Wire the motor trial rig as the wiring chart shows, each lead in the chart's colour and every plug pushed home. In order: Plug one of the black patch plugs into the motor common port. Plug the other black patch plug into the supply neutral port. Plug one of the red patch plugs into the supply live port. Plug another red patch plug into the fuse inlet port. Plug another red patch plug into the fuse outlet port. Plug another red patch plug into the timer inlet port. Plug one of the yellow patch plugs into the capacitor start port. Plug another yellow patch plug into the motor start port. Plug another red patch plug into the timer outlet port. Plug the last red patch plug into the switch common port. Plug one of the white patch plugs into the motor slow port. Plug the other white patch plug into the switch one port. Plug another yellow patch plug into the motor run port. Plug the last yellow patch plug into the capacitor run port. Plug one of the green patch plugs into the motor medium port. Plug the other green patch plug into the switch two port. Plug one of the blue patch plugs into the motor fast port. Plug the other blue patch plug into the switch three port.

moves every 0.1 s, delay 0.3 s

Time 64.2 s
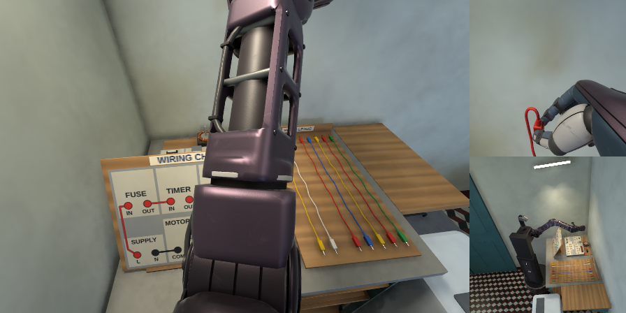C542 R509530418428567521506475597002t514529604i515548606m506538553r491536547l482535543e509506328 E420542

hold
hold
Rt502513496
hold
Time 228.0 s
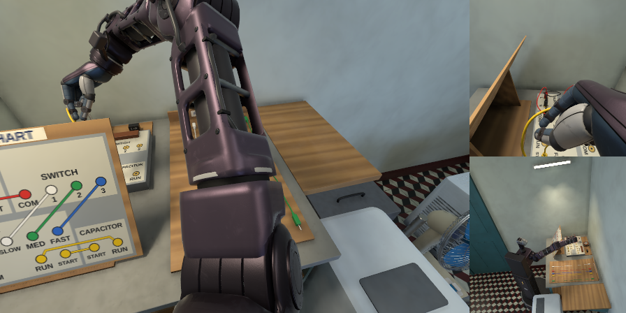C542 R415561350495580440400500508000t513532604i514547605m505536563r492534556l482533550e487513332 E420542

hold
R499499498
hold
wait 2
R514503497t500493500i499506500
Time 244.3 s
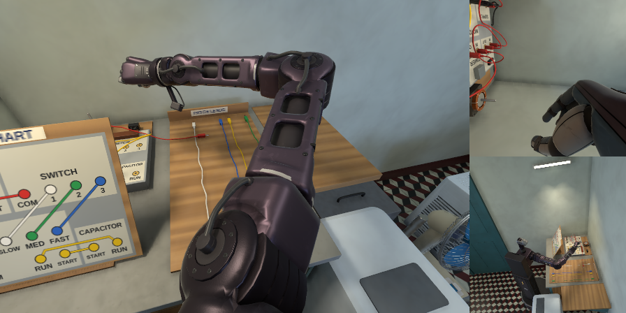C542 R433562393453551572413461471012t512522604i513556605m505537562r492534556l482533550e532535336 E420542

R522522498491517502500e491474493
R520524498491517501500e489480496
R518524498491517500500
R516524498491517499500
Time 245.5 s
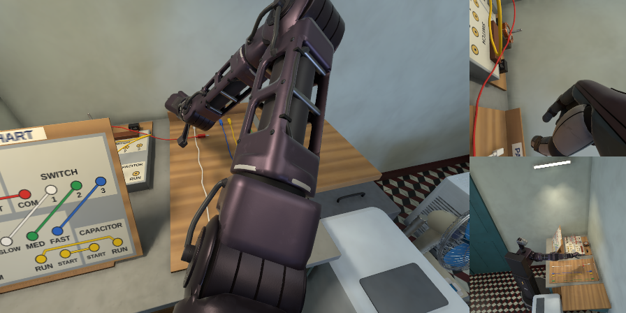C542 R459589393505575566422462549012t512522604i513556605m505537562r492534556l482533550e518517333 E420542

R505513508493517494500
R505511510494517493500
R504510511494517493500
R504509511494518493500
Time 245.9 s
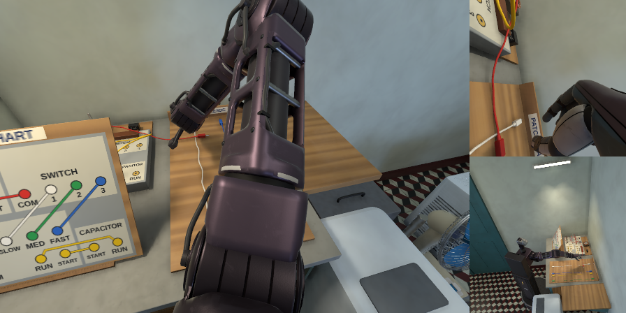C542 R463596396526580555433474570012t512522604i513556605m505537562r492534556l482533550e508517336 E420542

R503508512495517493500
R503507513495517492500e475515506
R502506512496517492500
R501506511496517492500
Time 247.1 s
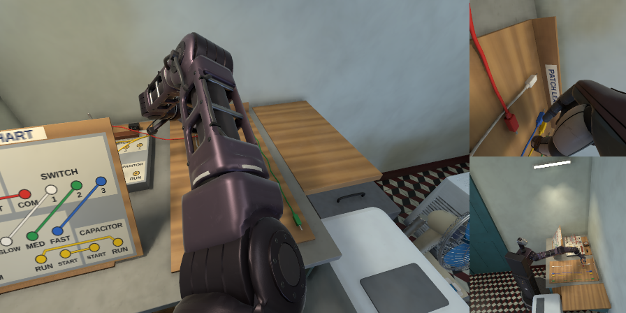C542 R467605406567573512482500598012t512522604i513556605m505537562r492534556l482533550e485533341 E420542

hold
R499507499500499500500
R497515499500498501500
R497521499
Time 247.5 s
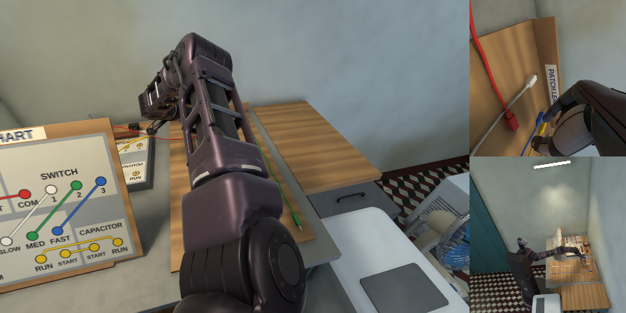C542 R467605406567573513482500598012t512522604i513556605m505537562r492534556l482533550e484533341 E420542

R497521499500498501500
R500517499
R502511499
R502506499
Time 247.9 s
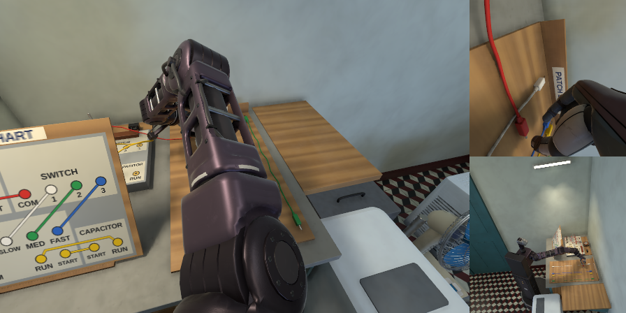C542 R466611406567573514480500598012t512522604i513556605m505537562r492534556l482533550e482538341 E420542

hold
R500501499
hold
Rt500505500i500495500
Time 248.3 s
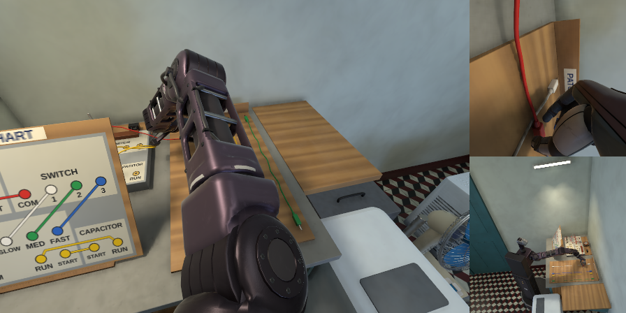C542 R466616406566574514479500598012t512522604i513556605m505537562r492534556l482533550e481540342 E420542

hold
Ri500495500
Rt500504500i501495500
Rt500504500i501495500
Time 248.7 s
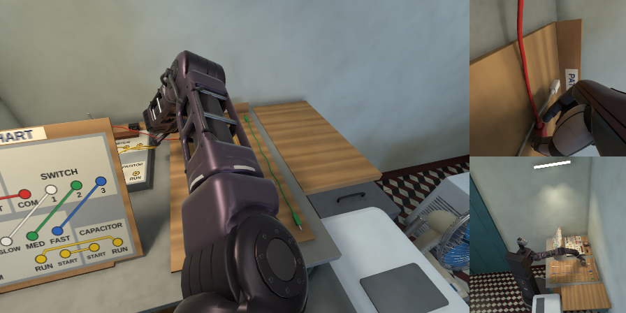C542 R466616407566574514479500598009t512524604i513555605m505537562r492534556l482533550e481540342 E420542

Rt500504500i501495500
Rt500502499i500496499
Rt501508497i501491496m500500498r500500498l500500499
Rt501514495i502486494m500500497l501500498
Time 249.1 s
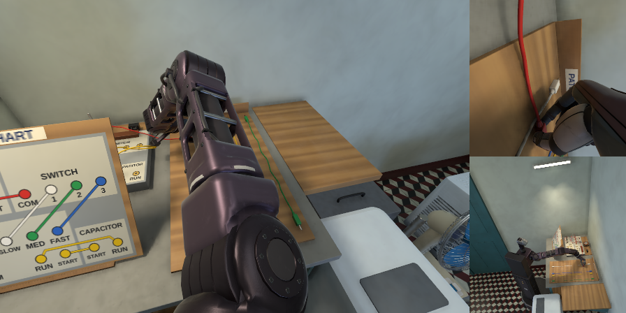C542 R466616407566574514479500598003t513528605i513550606m505537562r492534556l482533550e481540342 E420542

Rt502515494r500500497
Rt502515495m500500497l501500498
Ri502487495r500500498l500500498
Rm500500497r500500498l500500498
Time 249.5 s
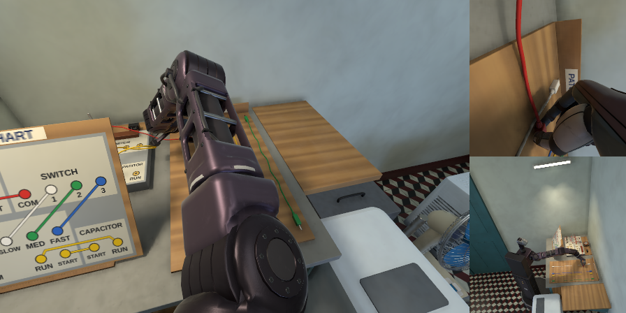C542 R466616407566574514479500598002t512528604i513548605m505537560r492534554l482533549e481540342 E420542

Rr500500498l500500498
hold
R500498498m500500498r500500498l500501498
R500493498
R500486499500500501500
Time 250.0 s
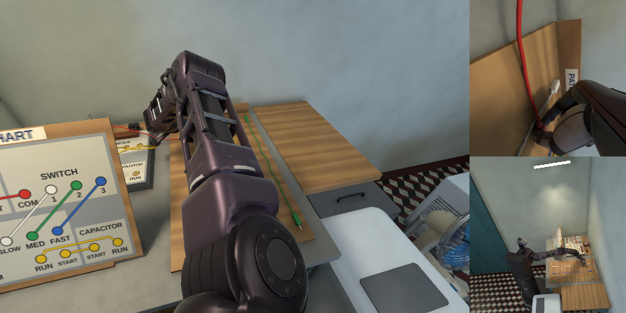C542 R466616407566574514479500598001t513529604i513548605m505537557r492533551l482533546e481540342 E420542

R499476499499500506500m500500498r500501498l500501499
R498467499498500512500e527479500
R496464498498499517500e532477499
R495465497497499519500e533479497
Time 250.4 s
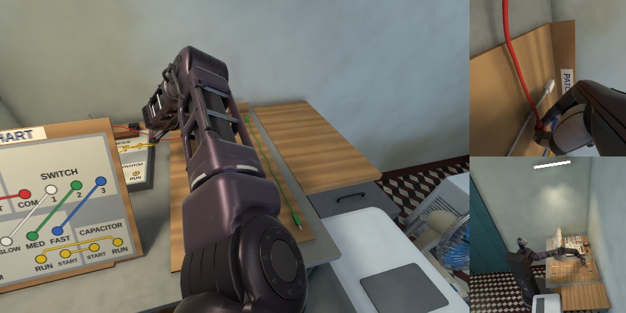C542 R466611406564576514479500598001t513529604i513548605m506537555r492534549l482534544e485536342 E420542

R493468496497499519500
R490470496497498519500m500501499r499501499l500501499
R487473496497497519500
R484476495496497518500
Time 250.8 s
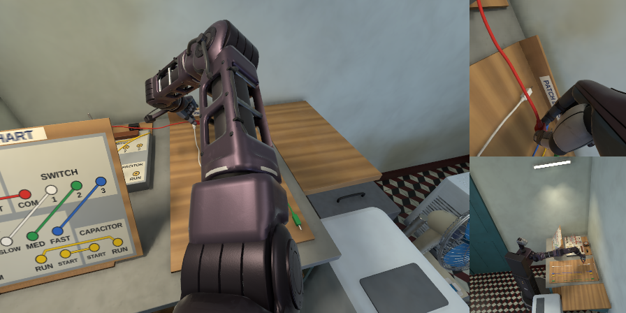C542 R463598406542590511478498598001t513529604i513548605m506537554r492534548l482534543e498527341 E420542

R482479494496497518500
R481480493496496519500
R480482493495496519500
R480484493495495518500
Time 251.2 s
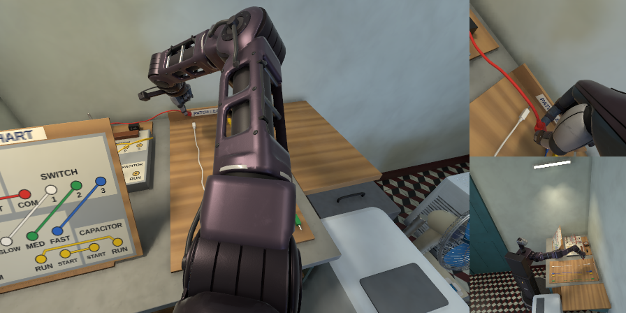C542 R456588404517598508474497597002t513529604i513548605m506538553r491535547l482535543e507525339 E420542

R479486493494495518500
R478487492494495518500
R477490491494495518500
R476492491493494518500
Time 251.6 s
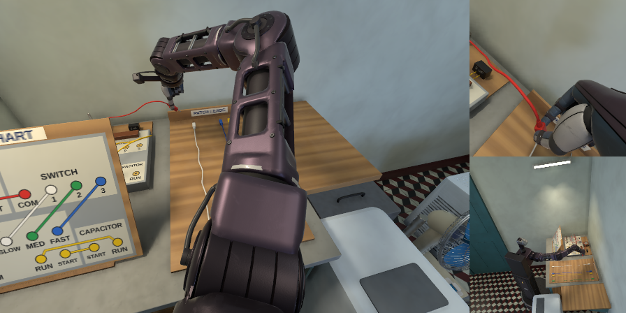C542 R446582401491600501469496595002t513529604i513548605m506538553r491535547l482535543e513527339 E420542

R474495490493494518500
R472497489492494518500
R471499489492494517500
R470500488491494516500
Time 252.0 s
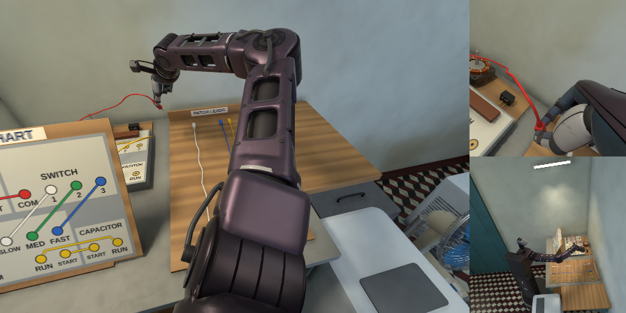C542 R436578398466594490463497593002t513529604i513548605m506538553r491535547l482535543e515533341 E420542

R468501487491494516500
R465503486491494516500
R461508485492495513500
R458515484494497509500
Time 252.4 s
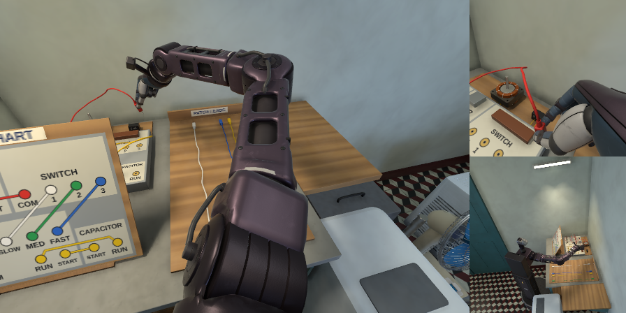C542 R423578393448582475455499589002t513529604i513548605m506538553r491535547l482535543e512544344 E420542

R458524486497499505500
R461531488
R467532489500500501500
R473529491
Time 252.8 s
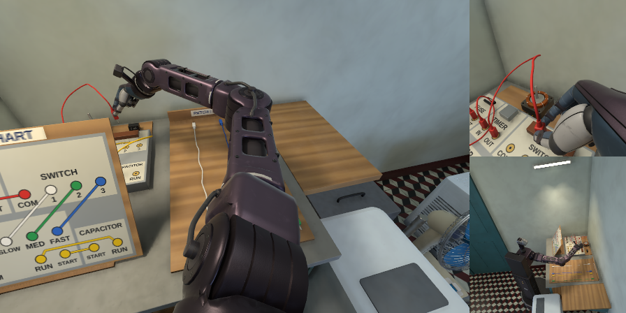C542 R407584387439571466451500587002t513529604i513548605m506538553r491535547l482535543e502562345 E420542

R479525494
R483520495
R491511496
R497504498
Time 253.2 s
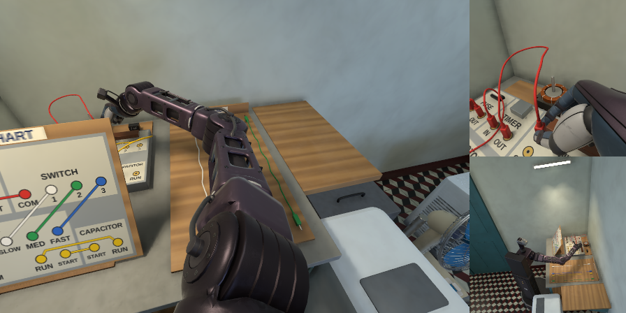C542 R395596384438570465451500587002t513529604i513548605m506538553r491535547l482535543e491573343 E420542

hold
hold
hold
hold
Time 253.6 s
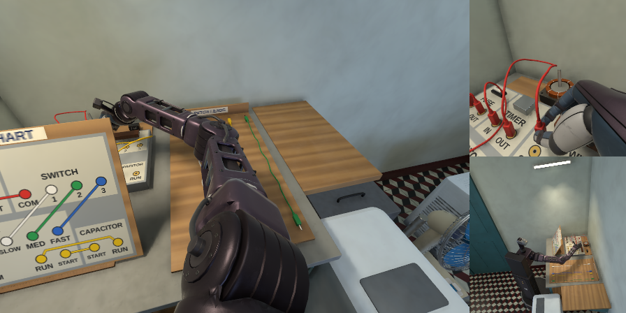C542 R392599383438570465451500587002t513529604i513548605m506538553r491535547l482535543e488575342 E420542

hold
hold
R497503492
R493506487
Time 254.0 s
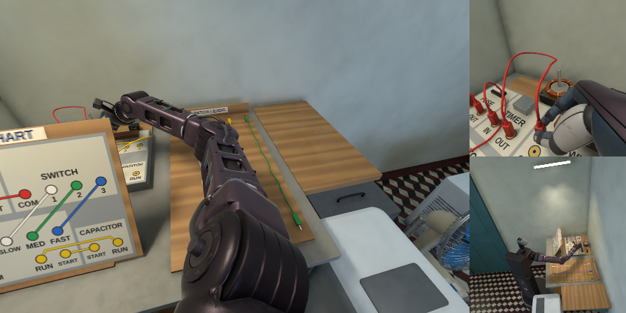C542 R392599383438570465451500587002t513529604i513548605m506538553r491535547l482535543e488575342 E420542

R494506488
R498504494
R500504498
R501504499
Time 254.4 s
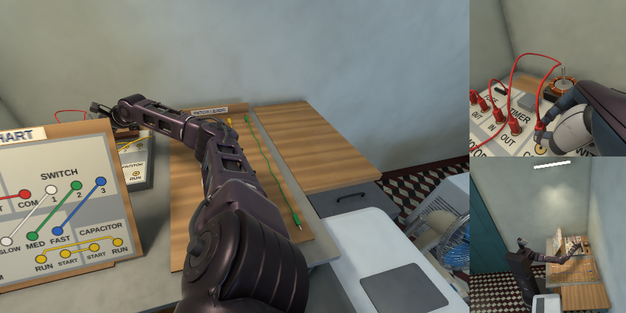C542 R390601380438570465451500587002t513529604i513548605m506538553r491535547l482535543e488576342 E420542

R500504499
R500503499
R500503499
R501504499
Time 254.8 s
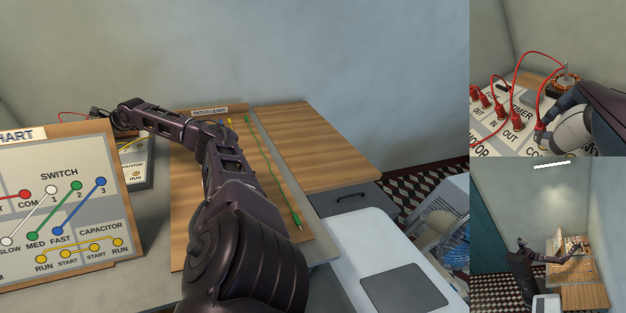C542 R390603380438570465451500587002t513529604i513548605m506538553r491535547l482535543e488576341 E420542

hold
hold
hold
R499503499t503521491i504479490r500501500
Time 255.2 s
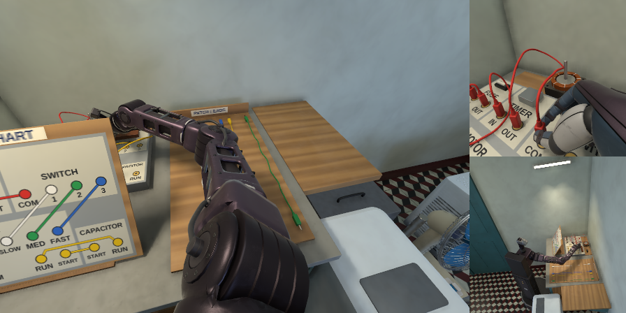C542 R390604380438570466451499587002t513529604i513548605m506538553r491535547l482535543e488577341 E420542

R499505499t503527487i505474486
R499507498t503527487
R499508498t503527487i505473485
R500510498
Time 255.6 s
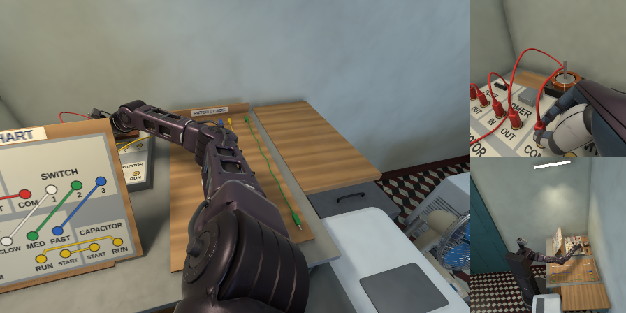C542 R390605380438570466451500587001t513530604i514548605m506538553r491536547l482535543e488577341 E420542

R499511498
R499512498
R499512498
R499511498
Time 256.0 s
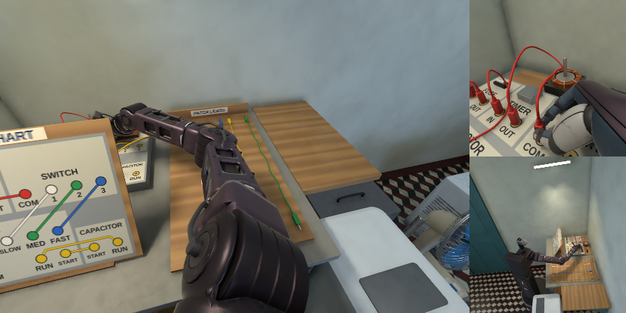C542 R390606380437570466451499587001t514530604i514548605m506538553r491536547l482535543e487578341 E420542

hold
hold
R499504498500500499500t500514495i502485494
R500499499t500501500i500500501
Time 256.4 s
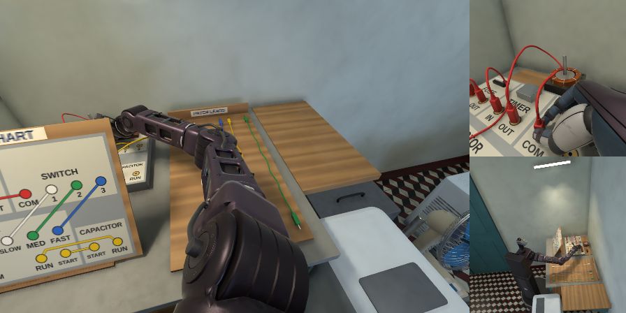C542 R390607381437570466451499587000t515530604i514548605m506538553r491536547l482535543e487579341 E420542

R500499499500500500500t500498500i500502500
R501498499t500496500i499504500
R505492501t499495500i499506499m500499502r500500501l500500501
R509483503t498494500i498506499m500499505r500498503l501497503
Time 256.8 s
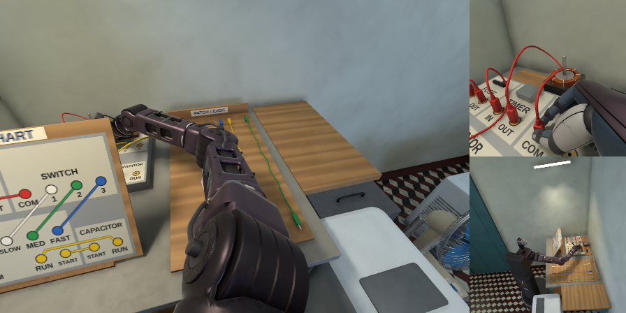C542 R391607380437570466451499587003t515528604i514550606m506538553r491536547l482535543e489578341 E420542

R511474504501501501500t498496500i499504500r500498505l500499503
R510467502501502502500m500500505r500499503l501498505
R508457500502505505500t499500500m500500502r500500502
R507449497504507509500m500500502r500500502l501499503
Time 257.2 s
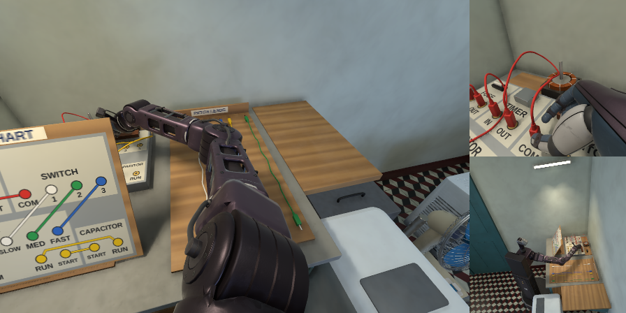C542 R394601382436569466452498588011t513523604i513556605m506537557r491534550l482533545e492575342 E420542

R508445494506507511500m500500502
R512446491507506510500r500500502l500500501
R520450487508503509500m500500502r500500502l500500501
R529458482509498507500l500500501e541425494
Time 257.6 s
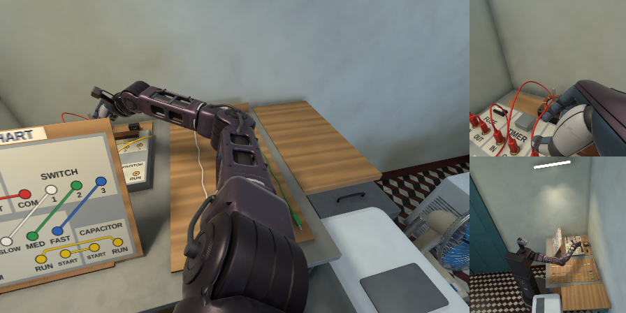C542 R397582382427564476460489591012t513522604i513557605m506537559r491534553l482533549e500566345 E420542

R538474476508491504500m500500502r500500502
R548489475506487501500
R551503475504485498500
R550510475503483496500
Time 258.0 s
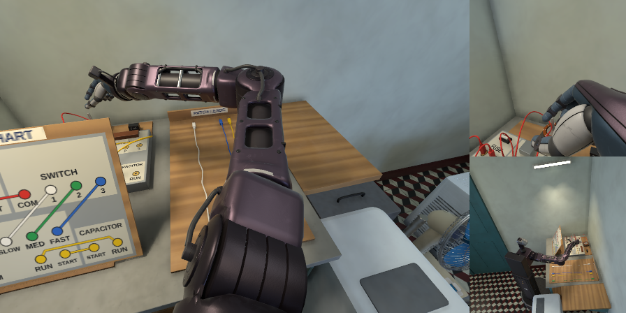C542 R407565375421559482460473588012t513522604i513556605m506537561r491534555l482533550e515540343 E420542

R547515474502482495500
R545518473502481495500
R544520473502481494500e510478484
R543521473501480494500e507484488
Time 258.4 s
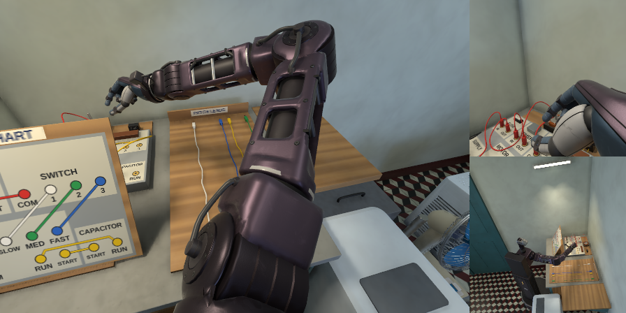C542 R427568365429563469441471575012t513522604i513556605m506537562r491534556l482533550e527524334 E420542

R541522473501480494500e503487491
R538523473501481494500
R536523473500481494500
R534523473500480493500
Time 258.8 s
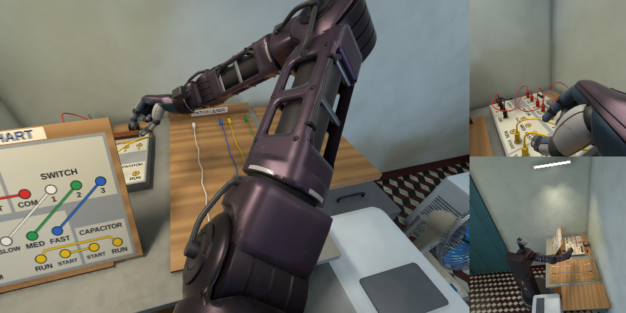C542 R445576353445569453421475556012t513522604i513556605m506537562r491534556l482533550e531517328 E420542

R533524474500480493500
R531524474500480494500
R529524474499481494500
R527524474499481494500
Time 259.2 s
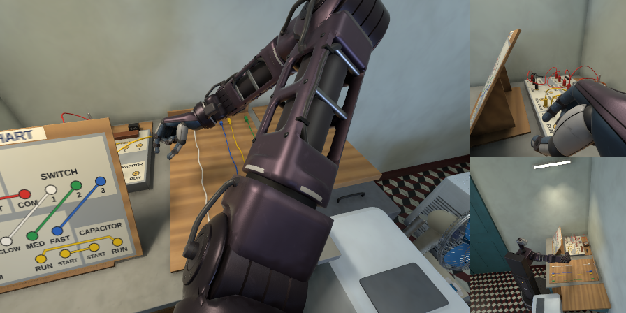C542 R460585342465573441407483533012t513522604i513556605m506537562r491534556l482533550e531514327 E420542

R524524475499480494500
R522525476499480494500
R518525478499481494500
R515525479498482494500
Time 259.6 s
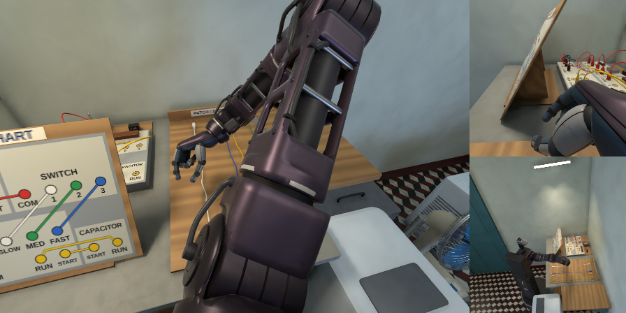C542 R473595331488574434401491508012t513522604i513556605m506537562r491534556l482533550e528515329 E420542

R511524482499485495500
R507521486499489496500
R503513492500493498500
hold
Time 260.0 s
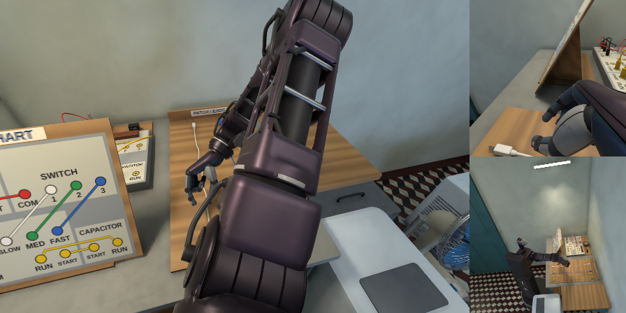C542 R480605323510572432401499483012t513522604i513556605m506537562r491534556l482533550e523519333 E420542

R499500499
hold
hold
hold
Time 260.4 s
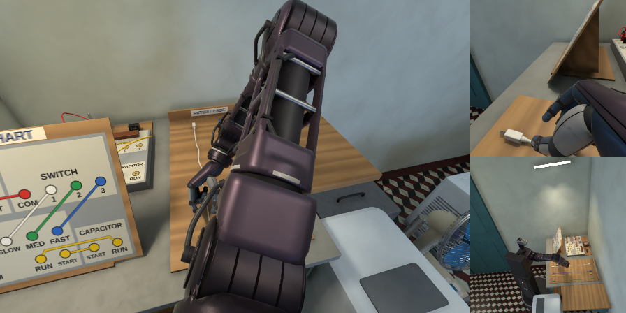C542 R482608321516572433403500477012t513522604i513556605m506537562r491534556l482533550e521522335 E420542

hold
R498500500
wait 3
R503505488500501500500
R507510477
R508513474
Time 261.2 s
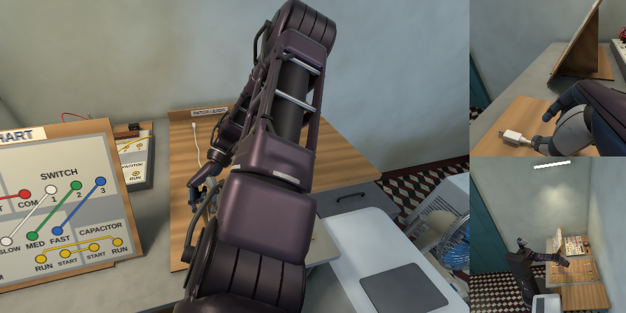C542 R481608321516572433403500477012t513522604i513556605m506537562r491534556l482533550e521522335 E420542

R507513479
R504512488
R501510494
R500506497
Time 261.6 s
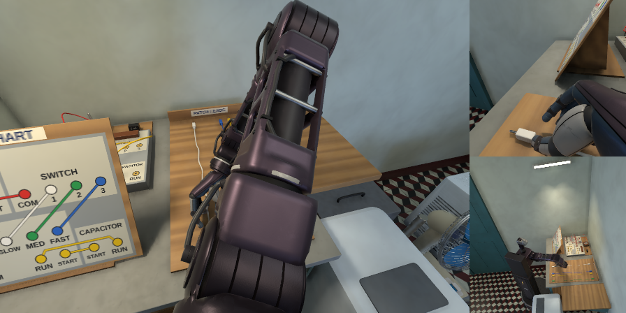C542 R484613313515572432402500478012t513522604i513556605m506537562r491534556l482533550e522523336 E420542

R499503499
hold
hold
hold
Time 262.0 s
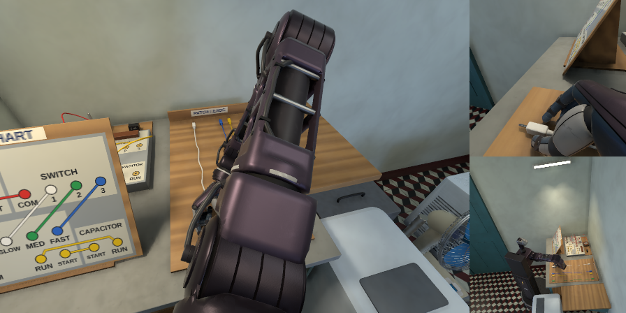C542 R485616311515572432402500478012t513522604i513556605m506537562r491534556l482533550e522525336 E420542

Rt500504500i500495500
hold
Ri500495500
Rt500503500i500494500
Rt500503500i501495500
